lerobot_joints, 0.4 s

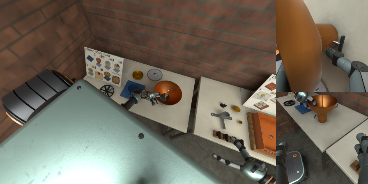R joints -23 54 88 125 -60 -16, 388 -342 278, 36 81 -47, 92 -39 3, 126, tips 0 -75 146, 12 74 147, -12 74 147. L joints -1 -1 74 37 -42 -59, 518 127 111, 55 -42 -72, -57 44 -70, 17, tips 0 17 145, 12 -17 147, -12 -17 147. Torso joints 933. Base. Camera 106 37 916, 39 29 -87, 59 -81 0
{"right_j1.pos": -23.1, "right_j2.pos": 53.6, "right_j3.pos": 87.7, "right_j4.pos": 124.9, "right_j5.pos": -60.3, "right_j6.pos": -15.9, "right_grip.pos": 100, "right_thumb_x.pos": 0.0, "right_thumb_y.pos": -74.9, "right_thumb_z.pos": 145.6, "right_index_x.pos": 11.5, "right_index_y.pos": 73.6, "right_index_z.pos": 146.7, "right_middle_x.pos": -11.5, "right_middle_y.pos": 73.6, "right_middle_z.pos": 146.7, "left_j1.pos": -0.9, "left_j2.pos": -1.3, "left_j3.pos": 73.9, "left_j4.pos": 37.3, "left_j5.pos": -42.1, "left_j6.pos": -59.2, "left_grip.pos": 13, "left_thumb_x.pos": 0.0, "left_thumb_y.pos": 16.9, "left_thumb_z.pos": 145.4, "left_index_x.pos": 11.5, "left_index_y.pos": -16.9, "left_index_z.pos": 146.7, "left_middle_x.pos": -11.5, "left_middle_y.pos": -16.9, "left_middle_z.pos": 146.7, "t1.pos": 932.5, "forward.pos": 0.0, "left.pos": 0.0, "turn_left.pos": 0.0}

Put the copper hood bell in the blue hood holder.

{"right_j1.pos": -23.1, "right_j2.pos": 53.6, "right_j3.pos": 87.8, "right_j4.pos": 124.9, "right_j5.pos": -60.3, "right_j6.pos": -15.9, "right_grip.pos": 100, "right_thumb_x.pos": 0.0, "right_thumb_y.pos": -74.9, "right_thumb_z.pos": 145.6, "right_index_x.pos": 11.5, "right_index_y.pos": 73.6, "right_index_z.pos": 146.8, "right_middle_x.pos": -11.5, "right_middle_y.pos": 73.6, "right_middle_z.pos": 146.8, "left_j1.pos": -0.9, "left_j2.pos": -1.3, "left_j3.pos": 73.9, "left_j4.pos": 37.3, "left_j5.pos": -42.1, "left_j6.pos": -59.2, "left_grip.pos": 4, "left_thumb_x.pos": 0.0, "left_thumb_y.pos": 8.8, "left_thumb_z.pos": 145.4, "left_index_x.pos": 11.5, "left_index_y.pos": -15.1, "left_index_z.pos": 146.7, "left_middle_x.pos": -11.5, "left_middle_y.pos": -9.0, "left_middle_z.pos": 146.7, "t1.pos": 932.5, "forward.pos": 0.0, "left.pos": 0.0, "turn_left.pos": 0.0}
